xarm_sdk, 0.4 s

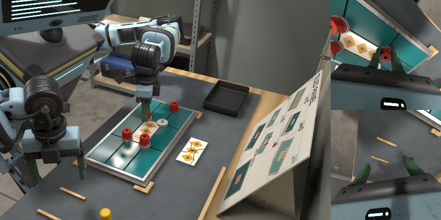R 441 -345 122, 1 0 -100, 82 58 1, 90. L 446 55 59, 0 0 -100, -36 93 0, 30. Base. Camera 874 -727 666, -34 76 -55, 90 44 4
right.set_servo_cartesian([441.3, -345.4, 122.3, 179.6, 0.0, 125.4])
right.set_gripper_position(699)
left.set_servo_cartesian([446.1, 54.9, 59.0, -179.9, -0.3, -158.9])
left.set_gripper_position(229)
base.move(0.0, 0.0, 0.0)

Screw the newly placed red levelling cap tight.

right.set_servo_cartesian([441.7, -344.3, 122.5, 179.7, 0.1, 125.4])
left.set_servo_cartesian([448.9, 58.6, 59.0, -180.0, 0.3, -206.2])
left.set_gripper_position(3)
base.move(0.1, 0.0, 0.0)
